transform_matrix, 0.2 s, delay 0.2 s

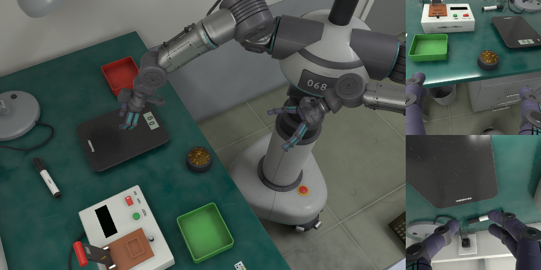R 326 -443 134, 29 -44 -85, 84 55 0, 27, tips 0 -19 96, 8 19 96, -8 19 96. L 270 -79 167, 43 -72 -54, -86 -51 0, 83, tips 0 50 96, 8 -49 97, -8 -49 97. Camera 763 -118 844, -53 -15 -84, -28 96 1
right matrix: -0.464 0.837 0.290 0.326 0.710 0.547 -0.444 -0.443 -0.530 -0.001 -0.848 0.134; gripper: 0.027; thumb: 0.000 -0.019 0.096; index: 0.008 0.019 0.096; middle: -0.008 0.019 0.096
left matrix: 0.279 -0.860 0.427 0.270 -0.466 -0.510 -0.723 -0.079 0.840 0.002 -0.543 0.167; gripper: 0.083; thumb: 0.000 0.050 0.096; index: 0.008 -0.049 0.097; middle: -0.008 -0.049 0.097

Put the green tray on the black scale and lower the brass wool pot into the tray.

right matrix: -0.464 0.837 0.289 0.326 0.710 0.547 -0.445 -0.443 -0.530 -0.001 -0.848 0.096; thumb: 0.000 -0.020 0.095
left matrix: 0.279 -0.860 0.427 0.270 -0.466 -0.510 -0.723 -0.079 0.840 0.003 -0.543 0.130
